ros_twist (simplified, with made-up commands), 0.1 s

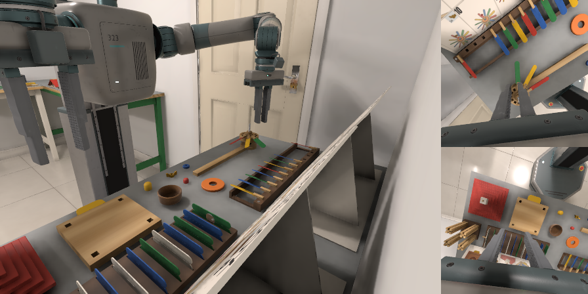R 442 -420 214, 0 0 -100, 0 100 0, 50. L 542 184 128, 0 0 -100, -58 -82 0, 17. Base. Camera 809 -586 356, -45 81 -39, 87 49 2

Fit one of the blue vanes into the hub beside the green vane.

right_twist: {linear: {x: 0.004, y: -0.002, z: -0.003}, angular: {x: 0.00, y: 0.00, z: 0.00}}
right_gripper: {position: 0.050}
left_twist: {linear: {x: 0.245, y: -0.088, z: -0.058}, angular: {x: 0.00, y: 0.02, z: 0.69}}
left_gripper: {position: 0.017}
cmd_vel: {linear: {x: 0.000, y: 0.000}, angular: {z: 0.00}}
